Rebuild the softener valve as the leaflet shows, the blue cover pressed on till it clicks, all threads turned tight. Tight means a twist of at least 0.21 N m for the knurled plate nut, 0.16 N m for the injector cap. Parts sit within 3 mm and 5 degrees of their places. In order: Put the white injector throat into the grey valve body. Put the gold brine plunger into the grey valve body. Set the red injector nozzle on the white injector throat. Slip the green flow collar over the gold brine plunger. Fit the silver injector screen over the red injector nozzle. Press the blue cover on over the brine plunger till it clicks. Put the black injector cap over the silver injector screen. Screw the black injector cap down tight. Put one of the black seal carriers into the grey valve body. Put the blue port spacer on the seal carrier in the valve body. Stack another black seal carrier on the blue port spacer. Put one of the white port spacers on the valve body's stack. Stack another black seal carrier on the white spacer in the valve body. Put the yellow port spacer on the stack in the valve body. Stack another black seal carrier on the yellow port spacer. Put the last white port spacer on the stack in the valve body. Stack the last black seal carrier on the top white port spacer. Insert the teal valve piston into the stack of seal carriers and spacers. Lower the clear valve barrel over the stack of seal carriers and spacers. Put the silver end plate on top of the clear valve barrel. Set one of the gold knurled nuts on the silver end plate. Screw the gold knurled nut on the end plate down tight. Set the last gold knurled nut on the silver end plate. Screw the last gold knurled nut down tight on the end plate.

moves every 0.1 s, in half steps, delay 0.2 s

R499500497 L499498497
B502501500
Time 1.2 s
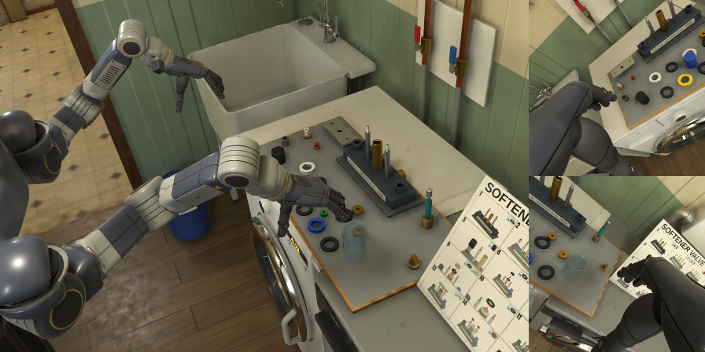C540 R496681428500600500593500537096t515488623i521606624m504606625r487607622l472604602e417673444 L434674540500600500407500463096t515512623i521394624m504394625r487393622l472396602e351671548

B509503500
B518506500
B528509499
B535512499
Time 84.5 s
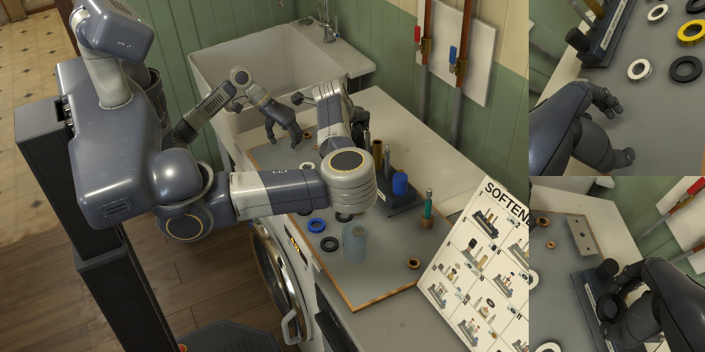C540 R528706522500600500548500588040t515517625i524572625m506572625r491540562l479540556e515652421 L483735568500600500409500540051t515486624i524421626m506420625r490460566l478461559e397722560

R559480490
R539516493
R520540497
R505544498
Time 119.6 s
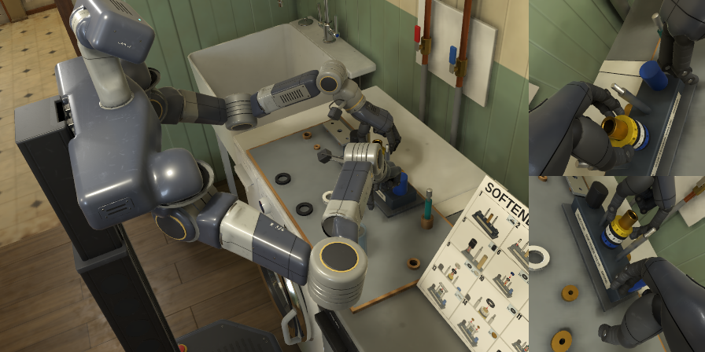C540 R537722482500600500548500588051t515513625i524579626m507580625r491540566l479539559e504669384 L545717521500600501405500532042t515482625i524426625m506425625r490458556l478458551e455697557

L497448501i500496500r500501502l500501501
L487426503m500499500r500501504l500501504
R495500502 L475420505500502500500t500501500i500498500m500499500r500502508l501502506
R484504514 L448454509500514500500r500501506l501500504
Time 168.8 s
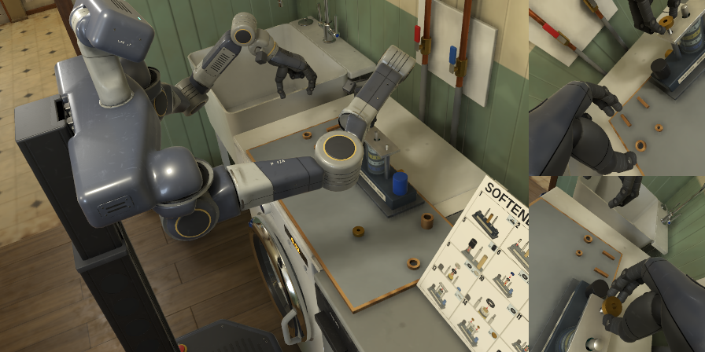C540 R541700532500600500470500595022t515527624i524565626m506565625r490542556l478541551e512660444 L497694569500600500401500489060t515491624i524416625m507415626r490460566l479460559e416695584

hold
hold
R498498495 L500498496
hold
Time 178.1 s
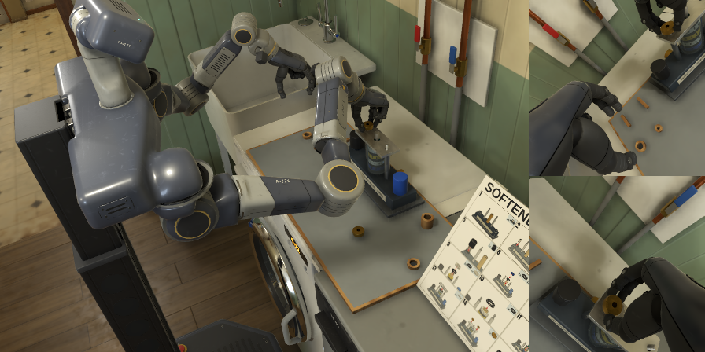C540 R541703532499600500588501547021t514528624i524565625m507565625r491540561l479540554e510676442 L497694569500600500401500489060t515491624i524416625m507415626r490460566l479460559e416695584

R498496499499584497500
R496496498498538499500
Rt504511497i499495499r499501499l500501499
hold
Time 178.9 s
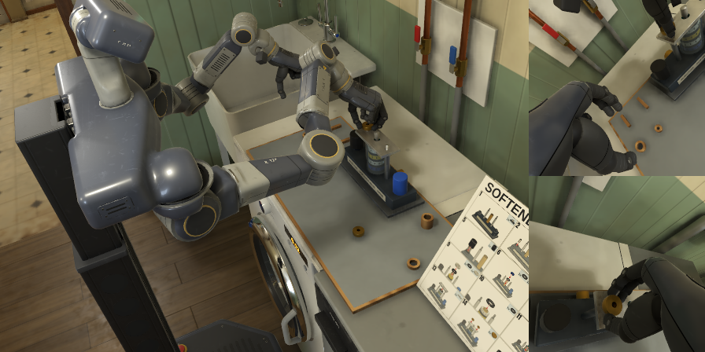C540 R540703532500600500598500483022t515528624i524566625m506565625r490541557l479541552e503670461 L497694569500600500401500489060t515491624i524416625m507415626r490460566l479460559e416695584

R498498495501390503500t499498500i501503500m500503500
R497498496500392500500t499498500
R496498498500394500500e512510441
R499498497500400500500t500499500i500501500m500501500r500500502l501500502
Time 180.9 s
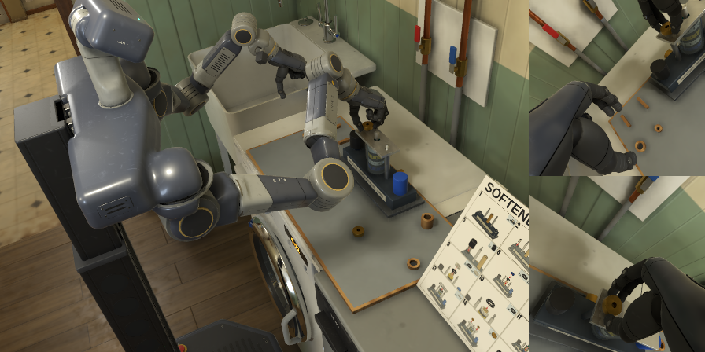C540 R541703532500600500598500518022t513528624i524565625m507565624r490540560l479539554e506680451 L497694569500600500401500489060t515491624i524416625m507415626r490460566l479460559e416695584

R499498497500430500500i500503500
R500500491499396502500
R499496493500390500500
R497498496501390498500t501499500m500501500r500500501l500500501e516516438
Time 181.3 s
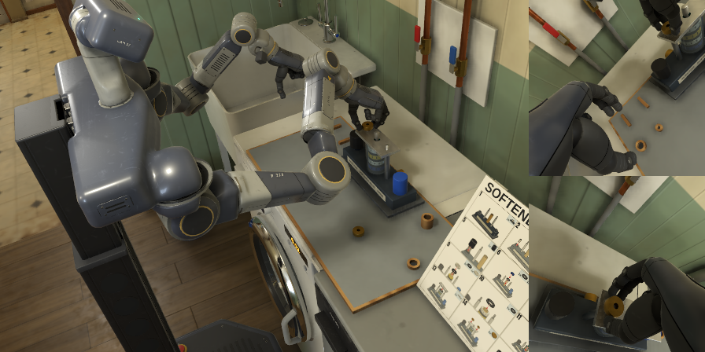C540 R541703532499600500597501525027t513526624i524568625m507568625r490540561l479540555e505679454 L497694569500600500401500489060t515491624i524416625m507415626r490460566l479460559e416695584

R498498499500394500500i500501500r500500502l500500502
R498498499500396500500t502499500l500499502e510488476
R501498498502398501500t502502500i500498500m500499500r500500504l500499503
R502498496502402501500t501504500i500496500m500496500
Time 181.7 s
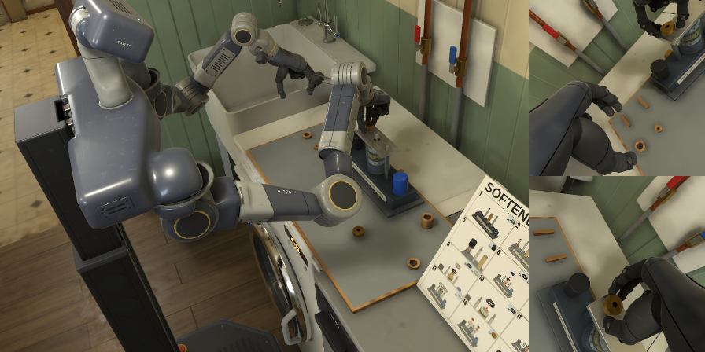C540 R540703532500600499557501582028t513525624i524569625m507569625r490540562l479540556e509683441 L497694569500600500401500489060t515491624i524416625m507415626r490460566l479460559e416695584

R499498497502404501500i500496500l500500502
R496498498502442501500t500500501i500495500m500496500
R496498498501516498500t500501500i500499500m500501500
R496500495499574497500t501506498i499498499m500500499r500500498l500501499e495548470
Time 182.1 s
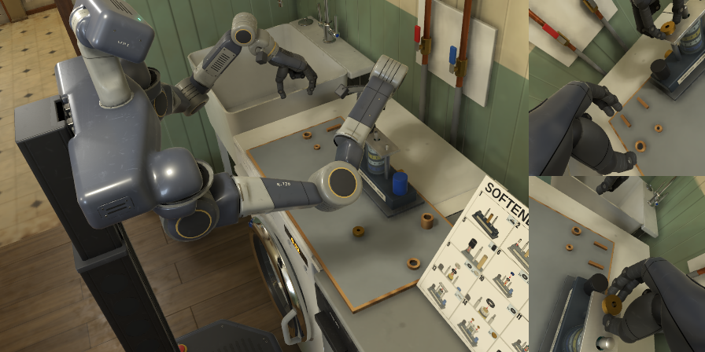C540 R541703532500600500481500598024t515527624i524567626m507566625r491540566l479539559e509677445 L497694569500600500401500489060t515491624i524416625m507415626r490460566l479460559e416695584

R496500495500598500500t502512497i499498499m500498499r500500497l501500497e480568492
R497498496502606501500i499496499m499496499e473558513
R501498498500610500500m499494498r500500497l501501497
R500498500499610497500t501508498i499495499m499493498r500500497l501500497
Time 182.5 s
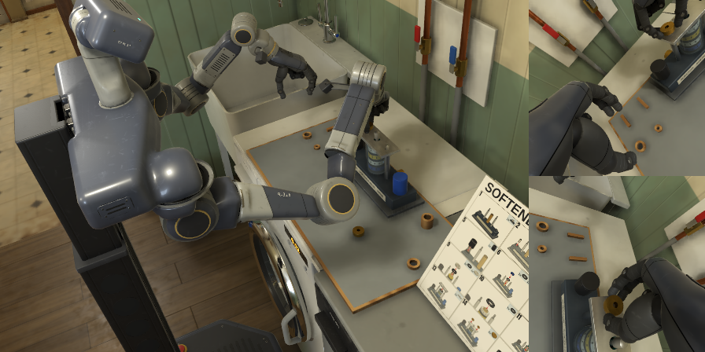C540 R540703532500600500534500594022t515529624i524566625m507567625r491540564l479539558e507685443 L497694568500600500401500489060t515491624i524416625m507415626r490460566l479460559e416695584

R500498500499612497500t500509498i499494499
R501498498501612498500t500507498i500496499m500496499l500500499
R501498498500612500500t500503500i500499500m500499500r500500501l500500501
R500498496500596500500t501500500i500502500m500501500
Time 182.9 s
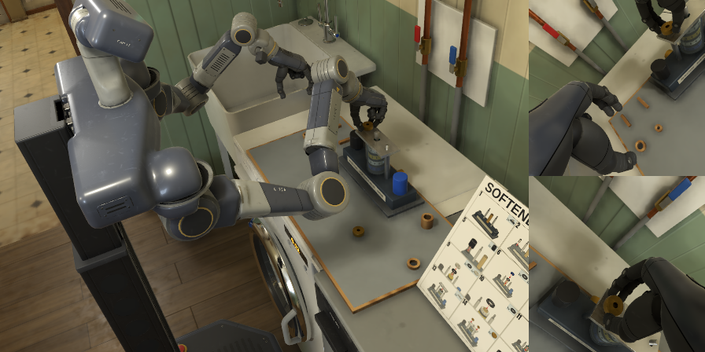C540 R540703532500600500592500539022t515529624i523565625m506566625r491540561l480539555e503688450 L497694569500600500401500489060t515491624i524416625m507415626r490460566l479460559e416695584

R498498495501520498500t501499500i500503500m500503500l500500501e498488512
R500498496500436500500t501498500i500503500
R501500494500396500500
R499498493500388500500
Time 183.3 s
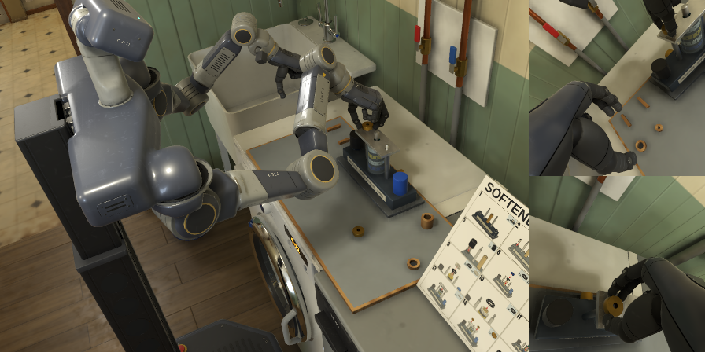C540 R540703532500600500600500503025t516527624i524567625m506568625r491540562l479539556e499683461 L497694569500600500401500489060t515491624i524416625m507415626r490460566l479460559e416695584

R497498496500386500500m500499500e520514439
R497498501502388501500i500501500m500499500r500500501l500500501
R498496499502390501500
R499496497504392500500t499503500i500496500m500498500r499500504l500500504
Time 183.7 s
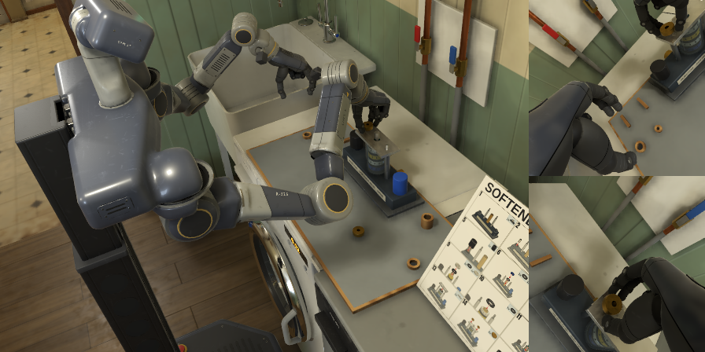C540 R541704531500600498566501575028t516526624i524569626m506569625r491540562l479539556e504688447 L497694569500600500401500489060t515491624i524416625m507415626r490460566l479460559e416695584

R501496498504396500500t499504500i500495500m500496500
R498496499502400501500t499504500i500494500m500501500
R496496498502452501500t500501500i500498500m501500500
R496498498503530499500t500505499i499497499m500499500r500500499l500500499e492530494
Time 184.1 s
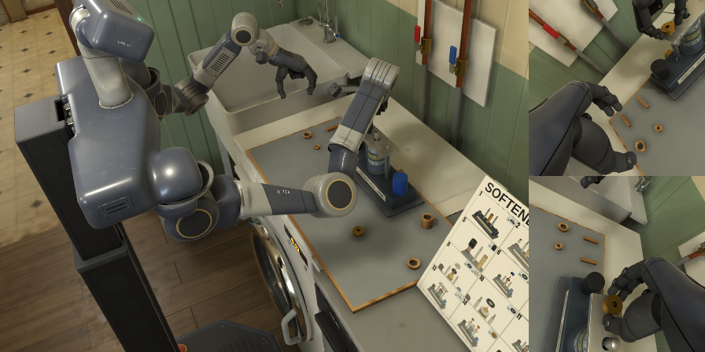C540 R541704532500600499493501600024t515527624i524567626m506567625r490540566l479539560e506684446 L497694569500600500401500489060t515491624i524416625m507415626r490460566l479460559e416695584

R497500496501582498500t501511497i499496498m500496499r500500497l500500497
R497498496501602498500t502513497m500495499l501500497
R499498497500606500500i499495499r500500497
R498498499500608500500t503510497m500495498r500500497l501501498
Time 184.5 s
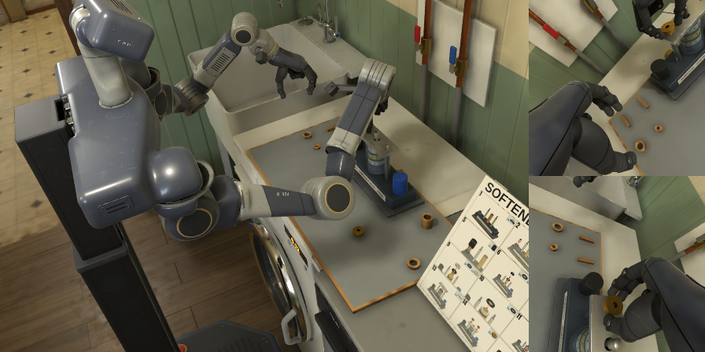C540 R541703532500600500509500600023t514528624i524566625m506567625r490540565l478539559e505686446 L497694569500600500401500489060t515491624i524416625m507415626r490460566l479460559e416695584

R498498499500612500500l501500498
R500498500501612498500r500500497l500500498
R500498500501612498500t501507498i499496499m500497499r500500499l500500499
R498498499500612500500t500502500i500499500m500499500r500500501l500500501
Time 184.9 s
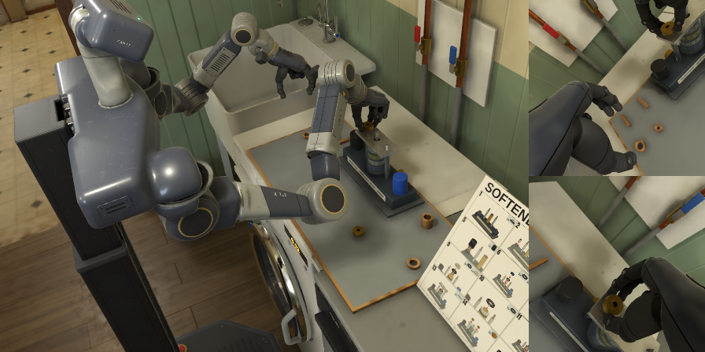C540 R540704532499600500584501554022t515528624i524566626m506566625r490540561l479540555e502690449 L497694569500600500401500489060t515491624i524416625m507415626r490460566l479460559e416695584

R499496497500584500500t500499500i500502500m500502500
R499498497498502499500t501498500i500504500m500503500e504492500
R498500495498426499500t500497500i500504500m500503500
R500500491499394502500t500498500
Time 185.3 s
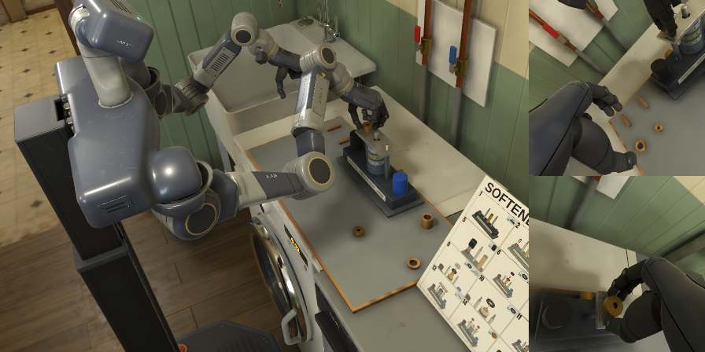C540 R540703533500600501600500492025t514527624i524566626m506568625r490540562l479540556e497684464 L497694569500600500401500489060t515491624i524416625m507415626r490460566l479460559e416695584

R499498493499388502500m500501500
R499498497500386500500t500499500i500501500r500500502l500500501
R498498499502388501500l500500502
R498498499502390501500r500500502
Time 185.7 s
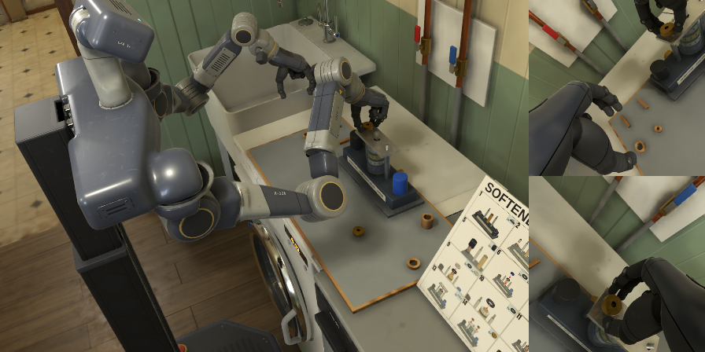C540 R541704531500600499578501563029t515525624i524570626m506570625r490540562l479540556e502690451 L497694568500600500401500489060t515491624i524416625m507415626r490460566l479460559e417695584

R499496497502392501500t500504500i500494499m500496500r500500503l500499503
R499496497504396502500
R498496499504406502500t500504500i500495500m500496500
R499498497503468499500t500499500i500501500m500501500e506474510
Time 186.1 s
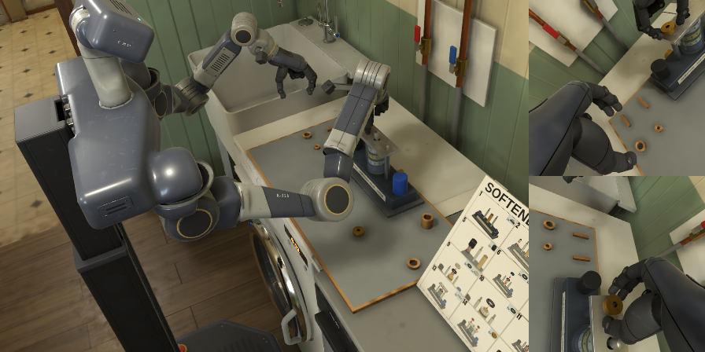C540 R541703532500600499508501600027t515526624i524568625m506568625r490540565l478539559e505687447 L497694569500600500401500489060t515491624i524416625m507415626r490460566l479460559e416695584

R497498496501544498500t500504499i499499500m500499500r500501499l501501499
R498500495501588498500t501509498i499497499m500497499r500500497l501501498
R497498496500602500500l501501497
R496498498500606500500t501508498i499495499m500495498r500500497
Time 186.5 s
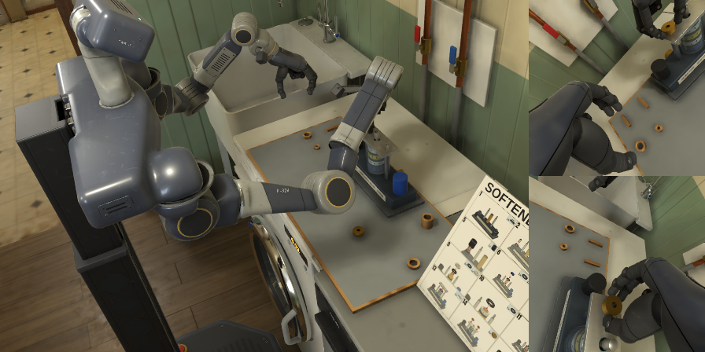C540 R541703532500600499504501600024t514527624i524567625m506567625r490540566l479539559e506683448 L497694569500600500401500489060t515491624i524416625m507415626r490460566l479460559e416695584

R498498499500610500500t501508498r500500497l501500498
R498498499503612499500r500500497l500500498
R498498499501612498500r500500497l500500498e485480555
R499498497500612500500t502510498i499494499m499494499r500500497l500500498
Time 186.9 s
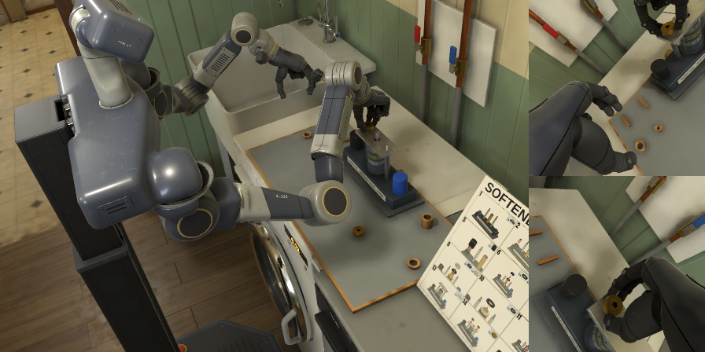C540 R540704532500600499574501567022t514528624i524566625m507567625r490540562l479540556e503690447 L497694569500600500401500489060t515491624i524416625m507415626r490460566l479460559e416695584

R501498498500612500500l500501498
R499498497500590500500m499494498r500501497l500501498
R497498496498546499500
R497498496500514500500i500495498m500495498l500501498
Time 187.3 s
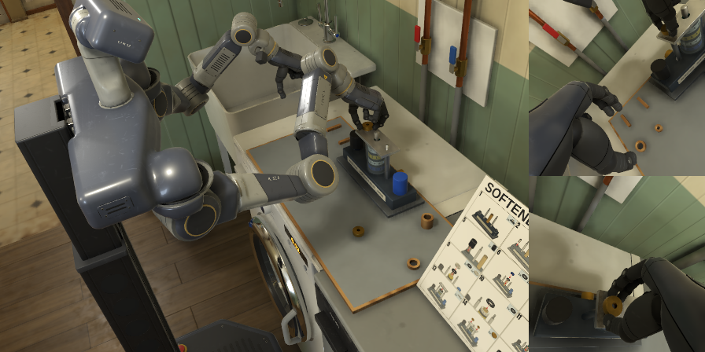C540 R541704532500600500600500492022t514528624i523565626m506566625r490540559l479540553e499684461 L497694569500600500401500489060t515491624i524416625m507415626r490460566l479460559e416695584

hold
Rr499501499
R499498497500478500500t501506499i499497500m500497499r500501500
R499498497500434500500t500501500i499500500m500499500r500500501l500500501e525526448
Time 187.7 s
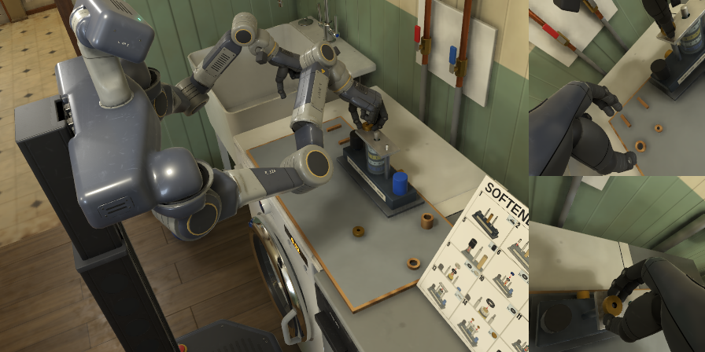C540 R541704532500600500598500479022t515528624i524565625m506566625r490541557l478541551e496682466 L497694569500600500401500489060t515491624i524416625m507415626r490460566l479460559e416695584

R500498496500402500500t499499500i500501500m500501500r500499501
R500500496500390500500t499497500i500503500m500503500
R500500496500390500500t499497500i500503500m500504500
R499498497502390501500m500503500e519510447
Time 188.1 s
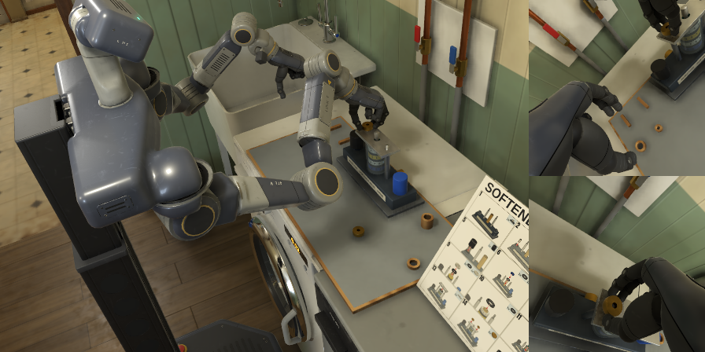C540 R540703532500600499595500531025t515526625i524566625m506566625r490541558l478541552e500686457 L497694569500600500401500489060t515491624i524416625m507415626r490460566l479460559e416695584

R497498496502390501500m500501500
R499496497502392501500i500501500r500500501l500499501
R501498498502394501500t501506500i500495500m500495500r500500508l501498507
R501498498502398501500r500500508l501498507
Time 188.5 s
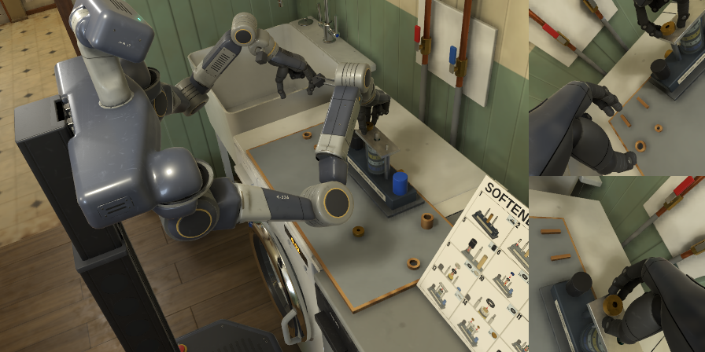C540 R540704532500600499542501591030t514524625i524569625m506570625r490540558l478541552e504689445 L497694569500600500401500489060t515491624i524416625m507415626r490460566l479460559e416695584

R498498499502416501500i500494500m500495500
R496498498503484499500t500501499i500498499m500499499
R497498496501556498500t499507498i500498499m500498499
R498498495500592500500t499512497i499497499m500497499r500500497l500500497
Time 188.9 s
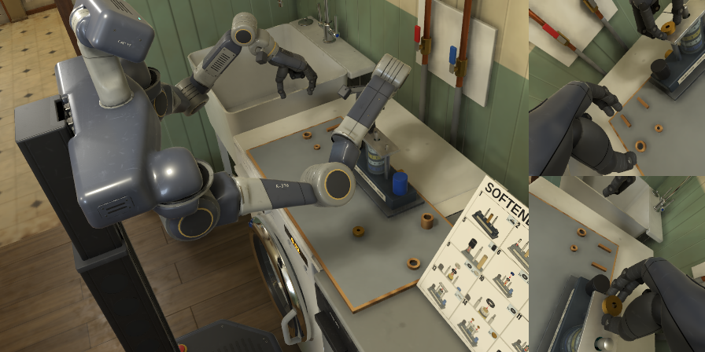C540 R541703532500600499479501598023t516527625i524565626m506566626r490540565l479539559e506680450 L497694569500600500401500489060t515491624i524416625m507415626r490460566l479460559e416695584

R498498495500602500500t501513497i499495499m500495498l501500497e494534477
R499498497501606498500m500494498r500500497
R498498499500610500500i499494498m500493497r500500497l501501498
R498498499502612501500l500500498
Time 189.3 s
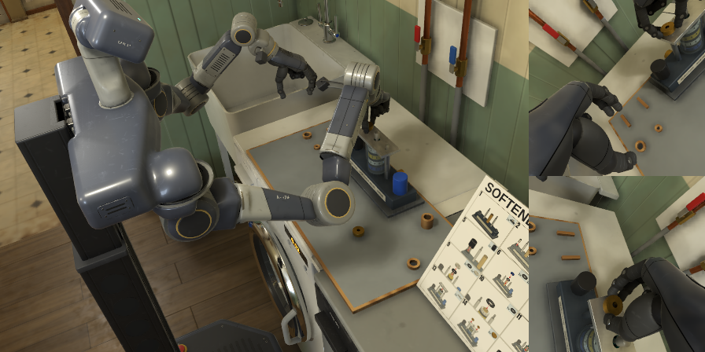C540 R541704532500600499545501589022t514529624i524566626m506567626r490540563l479539557e505688445 L497694569500600500401500489060t515491624i524416625m507415626r490460566l479460559e416695584

R498498499501612498500
R499498497500612500500t501505499i500498500m500497499
R499498497500612500500t501500500i500501500m500501500r500500501l500500501e472450585
R499498497498554499500t500499500i500502500m500502500
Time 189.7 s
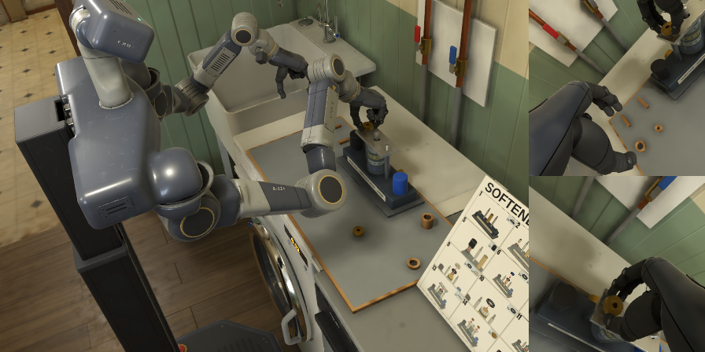C540 R540704532500600500596500528021t514529624i524565625m506566625r490540561l479539555e502688453 L497694569500600500401500489060t515491624i524416625m507415626r490460566l479460559e416695584

R499498497498464499500t500498500i500503500m500503500
R501500494500406500500t500497500i500504500m500503500
R500498491502390501500i500503500m500502500
R498498495502388501500
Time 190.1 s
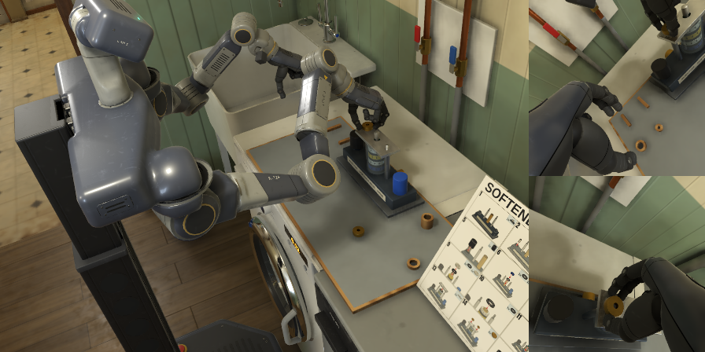C540 R540704532500600499599500515027t515526625i524568625m506569625r490540562l479539556e500684460 L497694569500600500401500489060t515491624i524416625m507415626r490460566l479460559e416695584

R498498499502388501500t500499500m500499500r500500502l501500502e518506448
R497498501502388501500l500500502
R498496499503390499500r500500502
R501496498503394499500t501506500i500495500m500495500r500500503l500500502
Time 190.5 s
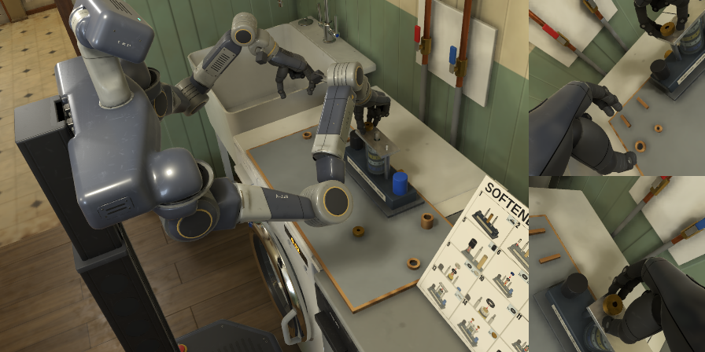C540 R541704532500600499556501583030t514525624i524570625m506570625r490540563l479539557e504689446 L497694569500600500401500489060t515491624i524416625m507415626r490460566l479460559e416695584

R502496496502400501500
R499496497504426502500i499495500m500495500
R496498498503498499500t500501500i499499500m500499500e494508508
R496498498501566498500t499506498i499498499m500498499r500500499e488552480
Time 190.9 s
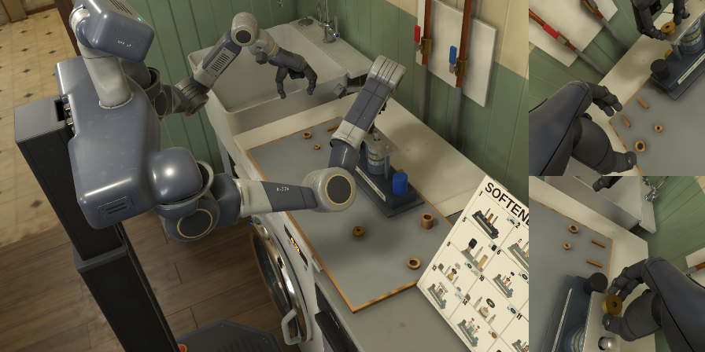C540 R541704532500600499491501600024t515528625i524567625m506567626r490540566l479539559e506682448 L497694569500600500401500489060t515491624i524416625m507415626r490460566l479460559e416695584

R497498496500598500500t499512497i500497499m500496498r500500497l500500497
R497498496500604500500t501513497i500496499m500495498l501500497
R499498497501606498500t501512497i499495499m500493497r500500497
R498498499501610498500m500492497r500500497l501501498
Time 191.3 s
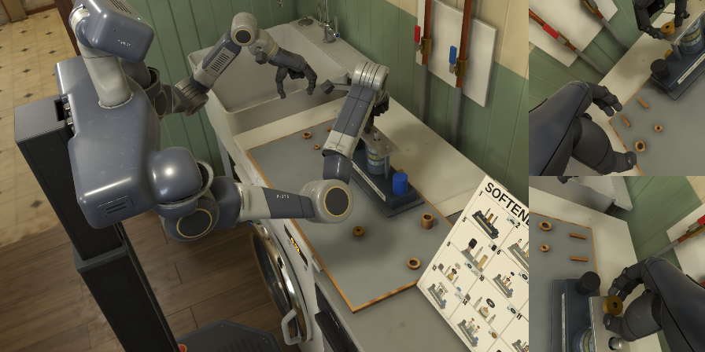C540 R541704532500600499530501595022t514529624i524566625m506567626r490540564l479539558e504688446 L497694569500600500401500489060t515491624i524416625m507415626r490460566l479460559e416695584

R498498499500612500500l500500498
R501498498500612500500t501509498m500494498r500500498l500500498
R501498498500612500500t501504499i500498499m500497499r499500500l500499500
R499498497500606500500t501500500i500501500m500501500r500500502l500500502
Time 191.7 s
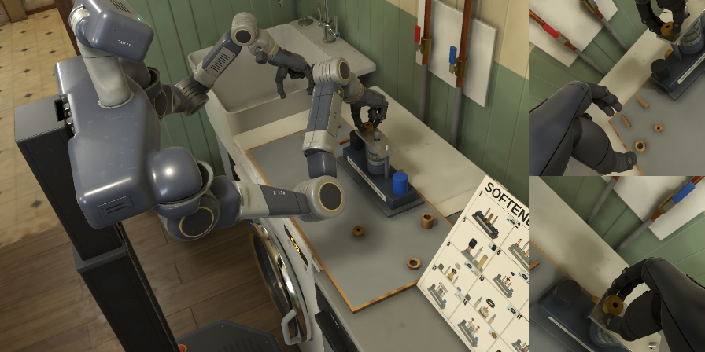C540 R540704532500600500590500543022t514529624i524566625m507567625r490540561l479540555e501691451 L497694569500600500401500489060t515491624i524416625m507415626r490460566l479460559e416695584

R499498497501538498500t500499500i500503500m500502500r500500502l500500502e492480528
R499498497501450498500t500498500i500504500m500504500
R500500491500400500500t500497500
R500498491500388500500i500501500m500501500
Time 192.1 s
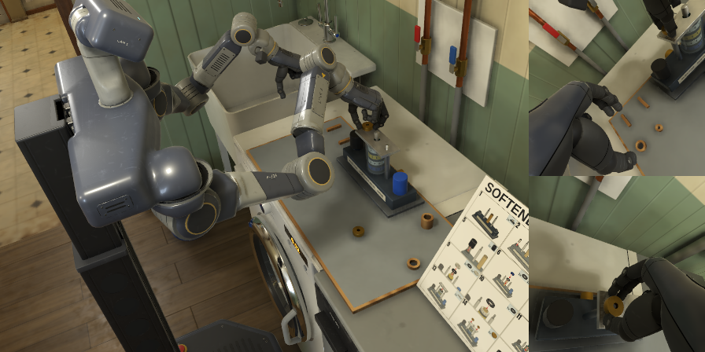C540 R540704533500600500600500500025t515527625i524568625m507568625r490540563l479539556e497685463 L497694569500600500401500489060t515491624i524416625m507415626r490460566l479460559e416695584

R500498496500388500500e522514439
R498498499500388500500t500498500r500500501l500500501
R498496499502388501500t500499500r500500502l500500502
R498496499502390501500t501503500i500499500m500498500r500500503l500500503
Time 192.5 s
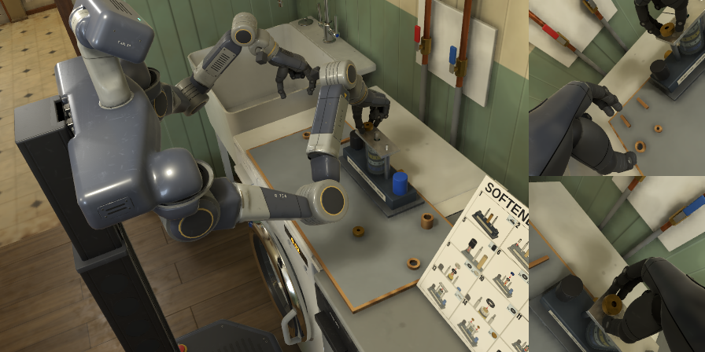C540 R541704531500600499569501572029t514525625i524569625m507570625r490540563l479539556e502691449 L497694569500600500401500489060t515491624i524416625m507415626r490460566l479460559e416695584

R499496497502396501500t501506500i500496500m500495500
R499498497504400502500m500495500
R498496499504438500500t500505500i500496500m500499500
R498498499503516499500t499502499i499500500m500499499
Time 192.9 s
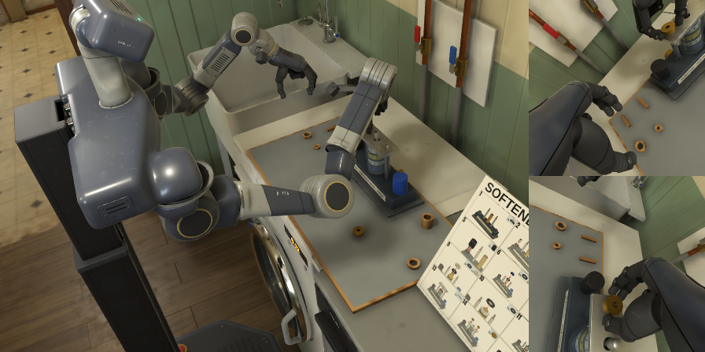C540 R541704532500600498497502600024t515528625i524568625m507568626r490540566l479539559e505686448 L497694569500600500401500489060t515491624i524416625m507415626r490460566l479460559e416695584

R497498496500576500500t499508498i500499500m500497499r500501499l500500499 L497498496
R497498496500598500500t500512496i499497499m499495498r500500497l501500497
R499498497501604498500t502512497i499495499m499493498
R498498499501608498500i499494498m499492497r500500497e490516506
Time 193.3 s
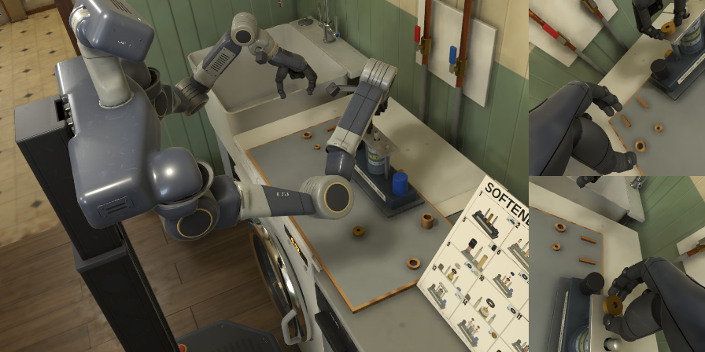C540 R541704532500600499515501599023t514529624i524567625m507567626r490540565l478539559e505686447 L497694569500600500401500489060t515491624i524416625m507415626r490460566l479460559e416695584

R498498499500610500500r500500497l500500498
R498498499500612500500m500493498l500500498
R498498499500612500500t501508498i500496499m500495498
R499498497501612498500t500503500i500499500m500498500r500500501l500500501
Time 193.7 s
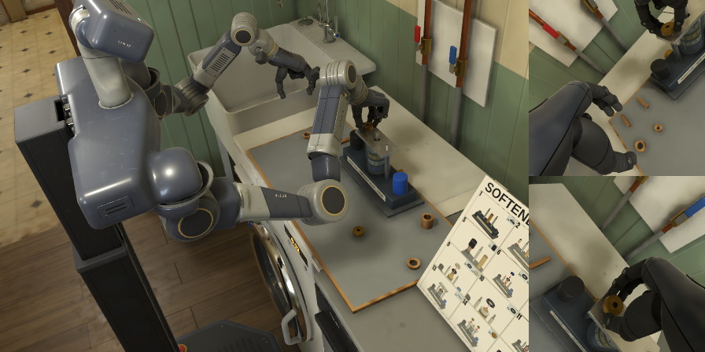C540 R540704532500600500582501558022t515529624i523566625m506566625r490540561l479540556e502691448 L497694569500600500401500489060t515491624i524416625m507415626r490460566l479460559e416695584

R499498497501596498500t500499500i500501500m500501500
R499498497500520500500t500498500i500503500m500503500e497484514
R500498496499438502500t501498500i500504500m500503500
R500500491499396502500i500502500
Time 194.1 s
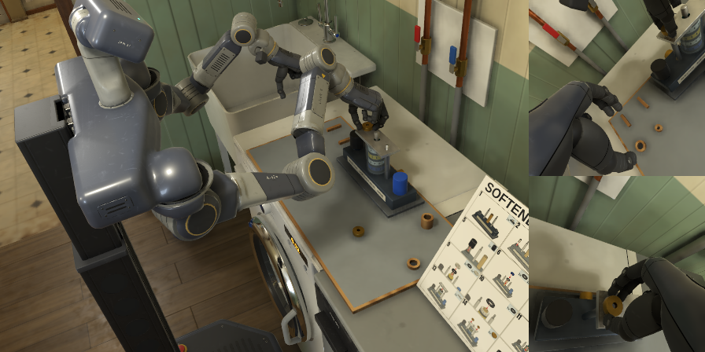C540 R540704532500600500600500491024t514528625i524567625m506568626r491540562l479540556e497685463 L497694569500600500401500489060t515491624i524416625m507415626r490460566l479460559e416695584

R499500493500388500500t500499500
R499498497501388498500t500499500e520516440
R498498499502388501500t500498500r500500502l500500502
R498498499502390501500
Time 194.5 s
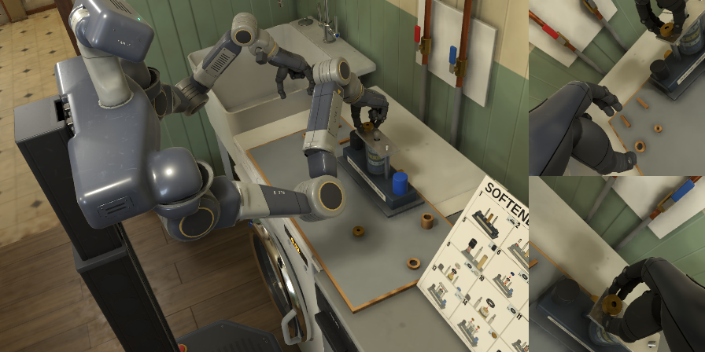C540 R541704531500600499580501560028t515526625i524569625m506570626r491540562l479540556e501690451 L497694568500600500401500489060t515491624i524416625m507415626r490460566l479460559e416695584

R501496498502392501500t500505500i500498501m500496500r499500504l500499503
R501496498502396501500t500506500i500496501m500494500
R498496499504400502500t500506500i500495500
R496498498504452500500t500501499i500498499m500499499
